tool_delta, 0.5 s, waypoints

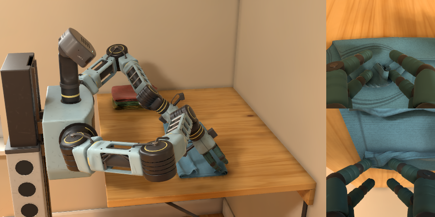R 202 798 1400, 59 80 10, -17 0 99, 24, tips 18 -21 131, 19 20 131, -19 18 131, -19 -18 131. L 114 791 1662, 75 64 13, 16 0 -99, 25, tips 19 21 131, 19 -20 131, -19 -21 131, -19 21 131. Base. Camera 835, 0 39 92, 100 -1 0

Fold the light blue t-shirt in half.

R500494499500502500515t500494500i500507500m500510500r500490501 L500493499501496499521t500511500i500489500m500490500r500510500 B500500500
